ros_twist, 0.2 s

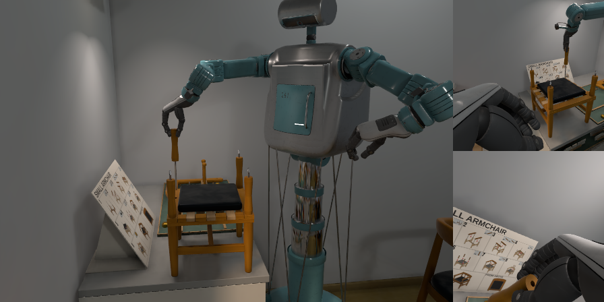R 583 -127 1165, 1 -3 -100, 46 -89 3, 14, tips 16 31 124, 23 58 125, 6 61 125. L 404 493 1174, -29 -53 -80, -83 55 -6, 8, tips 15 -35 124, 24 -58 125, 6 -59 125. Base. Camera 1216 1009 1387, -59 -78 -22, -79 61 -1

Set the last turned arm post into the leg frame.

right_twist: {linear: {x: 0.000, y: 0.003, z: -0.077}, angular: {x: 0.02, y: -0.03, z: 0.00}}
right_gripper: {position: 0.000}
right_thumb: {thumb_x: 0.000, thumb_y: 0.000, thumb_z: 0.000}
right_index: {index_x: 0.000, index_y: 0.000, index_z: 0.000}
right_middle: {middle_x: 0.000, middle_y: 0.000, middle_z: 0.000}
left_twist: {linear: {x: 0.000, y: 0.000, z: 0.000}, angular: {x: 0.00, y: 0.00, z: 0.00}}
left_gripper: {position: 0.008}
left_thumb: {thumb_x: 0.000, thumb_y: 0.000, thumb_z: 0.000}
left_index: {index_x: 0.000, index_y: 0.000, index_z: 0.000}
left_middle: {middle_x: 0.000, middle_y: 0.000, middle_z: 0.000}
cmd_vel: {linear: {x: 0.000, y: 0.000}, angular: {z: 0.00}}
